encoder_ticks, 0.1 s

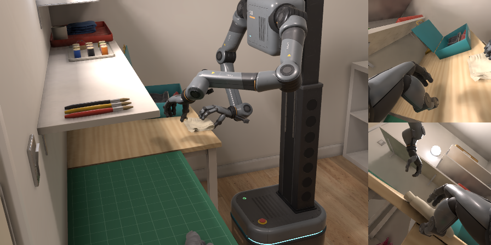R joints 18 29 -101 71 -78 -91 139, 376 -50 792, 85 8 -53, 53 6 85, 58, tips 17 10 123, 27 84 124, 6 85 125, -16 84 121. L joints 22 50 -38 104 76 -41 -30, 566 121 919, 12 -23 -97, -48 84 -26, 40, tips 17 -18 123, 26 -75 125, 6 -75 125, -15 -76 121. Torso joints 756. Base. Camera 957 1779 1581, -23 -90 -38, -96 27 -6
2256,2377,900,2857,1156,1014,3634,58,17,10,123,27,84,124,6,85,125,-16,84,121,2303,2612,1618,3226,2918,1578,1703,40,17,-18,123,26,-75,125,6,-75,125,-15,-76,121,756,0,0,2048

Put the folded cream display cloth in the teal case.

2254,2378,899,2860,1155,1011,3631,51,17,12,123,27,81,124,6,82,125,-16,82,121,2303,2612,1618,3226,2918,1578,1703,40,17,-18,123,26,-75,125,6,-75,125,-15,-75,121,756,0,0,2048
